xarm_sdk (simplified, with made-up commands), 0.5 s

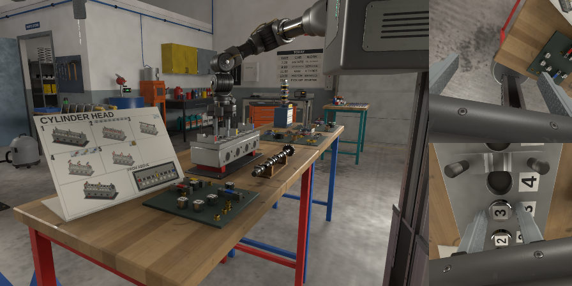R 493 -443 136, 1 0 -100, -100 7 -1, 40. L 583 285 470, 0 0 -100, 0 -100 0, 110. Base. Camera 197 679 343, 27 -94 -21, -96 -28 0
right.set_servo_cartesian([493.4, -442.7, 135.7, -179.6, 0.2, -94.0])
right.set_gripper_position(309)
left.set_servo_cartesian([582.7, 285.3, 469.6, 180.0, 0.0, 0.0])
left.set_gripper_position(850)
base.move(0.0, 0.0, 0.0)

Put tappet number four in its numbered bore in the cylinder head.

right.set_servo_cartesian([485.9, -383.5, 212.6, -179.7, 0.2, -95.1])
left.set_servo_cartesian([582.5, 285.6, 469.7, 180.0, 0.0, 0.0])
